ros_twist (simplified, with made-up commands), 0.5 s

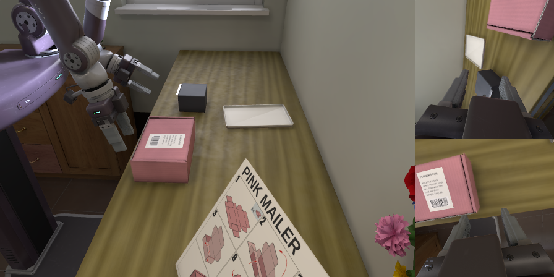R 414 -158 960, 25 3 -97, 0 -100 -3, 60. L 403 201 946, 85 4 -52, -52 1 -85, 60. Base. Camera 669 -759 1383, -6 82 -57, 100 6 -1

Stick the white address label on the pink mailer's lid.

finished: true
